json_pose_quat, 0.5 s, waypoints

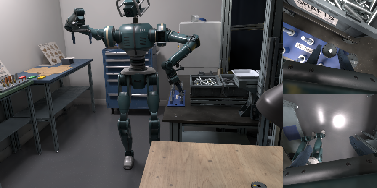R 309 -368 1227, 0 0 -100, 0 -100 0, 110. L 448 335 884, -5 46 -89, 99 12 0, 49. Base. Camera 2158 184 1410, -95 -7 -30, -6 100 -4
{"right": {"position": [0.309, -0.368, 1.227], "rotation": [0.000, 1.000, 0.000, 0.000], "gripper": 0.110}, "left": {"position": [0.448, 0.335, 0.884], "rotation": [0.178, -0.644, -0.726, -0.160], "gripper": 0.049}, "base": [0.000, 0.000, 0.000]}

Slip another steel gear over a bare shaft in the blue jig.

{"left": {"position": [0.448, 0.338, 0.937], "rotation": [0.175, -0.655, -0.718, -0.159]}}
